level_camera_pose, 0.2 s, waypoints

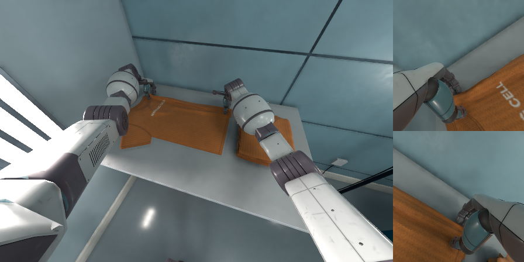R 202 592 724, 0 100 0, 28 0 96, 43, tips 22 27 153, 30 92 155, 6 89 154. L -348 594 892, -1 100 0, -29 0 -96, 44, tips 21 -27 154, 30 -90 155, 6 -93 155. Base. Head 17 49. Camera 624, 0 75 66, 100 0 0
R551648431500600500528500596043t500500500i500500500m500500500 L413649473499600500471500404044t500500500i500500500m500500500 B500500500 E500500

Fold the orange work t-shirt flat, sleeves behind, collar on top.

R550648431500600500528500596063t500488499i500508500m500510500 L413648473499600500471500404065t500511500i500490500m500493500 E499500
